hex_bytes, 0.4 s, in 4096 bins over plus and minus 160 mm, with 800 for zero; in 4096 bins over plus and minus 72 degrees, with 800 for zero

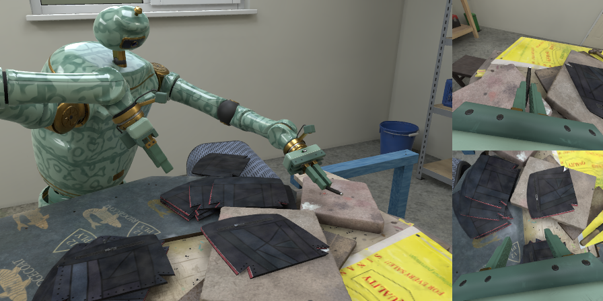R -157 346 825, 48 88 3, 42 -19 -89, 67. L 259 460 940, 45 43 -78, -88 9 -46, 8. Camera 547, -1 36 93, 100 2 0

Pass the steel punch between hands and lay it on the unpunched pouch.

A089189EF7B687B6619BD91DD736955328DBA80FF8
